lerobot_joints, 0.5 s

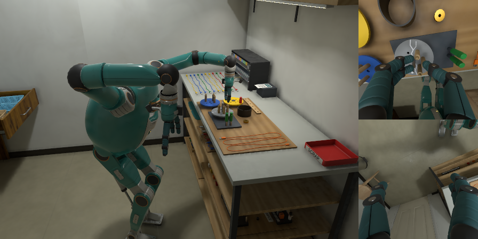R joints 52 133 -25 100 -51 90 96, 367 -485 296, 0 0 -100, 0 100 0, 126, tips 0 -75 146, 12 74 147, -12 74 147. L joints 95 78 -59 98 -85 95 -37, 523 304 143, 1 0 -100, 17 -99 0, 17, tips 0 17 145, 12 -17 146, -12 -17 147. Torso joints 402. Base. Camera 592 -1274 785, -21 87 -45, 97 22 -2
{"right_j1.pos": 51.9, "right_j2.pos": 132.6, "right_j3.pos": -25.0, "right_j4.pos": 100.3, "right_j5.pos": -51.5, "right_j6.pos": 90.1, "right_j7.pos": 96.2, "right_grip.pos": 100, "right_thumb_x.pos": 0.0, "right_thumb_y.pos": -74.9, "right_thumb_z.pos": 145.6, "right_index_x.pos": 11.5, "right_index_y.pos": 73.6, "right_index_z.pos": 146.7, "right_middle_x.pos": -11.5, "right_middle_y.pos": 73.6, "right_middle_z.pos": 146.7, "left_j1.pos": 95.2, "left_j2.pos": 78.3, "left_j3.pos": -59.5, "left_j4.pos": 98.3, "left_j5.pos": -85.0, "left_j6.pos": 94.7, "left_j7.pos": -37.4, "left_grip.pos": 13, "left_thumb_x.pos": 0.0, "left_thumb_y.pos": 17.3, "left_thumb_z.pos": 145.3, "left_index_x.pos": 11.5, "left_index_y.pos": -16.5, "left_index_z.pos": 146.4, "left_middle_x.pos": -11.5, "left_middle_y.pos": -16.7, "left_middle_z.pos": 146.6, "t1.pos": 402.4, "forward.pos": 0.0, "left.pos": 0.0, "turn_left.pos": 0.0}

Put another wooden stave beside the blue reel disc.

{"right_j1.pos": 52.0, "right_j2.pos": 132.6, "right_j3.pos": -25.1, "right_j4.pos": 100.4, "right_j5.pos": -51.5, "right_j6.pos": 90.1, "right_j7.pos": 96.2, "right_grip.pos": 100, "right_thumb_x.pos": 0.0, "right_thumb_y.pos": -74.9, "right_thumb_z.pos": 145.6, "right_index_x.pos": 11.5, "right_index_y.pos": 73.6, "right_index_z.pos": 146.8, "right_middle_x.pos": -11.5, "right_middle_y.pos": 73.6, "right_middle_z.pos": 146.8, "left_j1.pos": 91.1, "left_j2.pos": 77.3, "left_j3.pos": -60.7, "left_j4.pos": 98.8, "left_j5.pos": -87.9, "left_j6.pos": 90.4, "left_j7.pos": -37.8, "left_grip.pos": 13, "left_thumb_x.pos": 0.0, "left_thumb_y.pos": 17.4, "left_thumb_z.pos": 145.3, "left_index_x.pos": 11.5, "left_index_y.pos": -16.7, "left_index_z.pos": 146.4, "left_middle_x.pos": -11.5, "left_middle_y.pos": -16.8, "left_middle_z.pos": 146.5, "t1.pos": 402.4, "forward.pos": 0.0, "left.pos": 0.2, "turn_left.pos": 0.0}
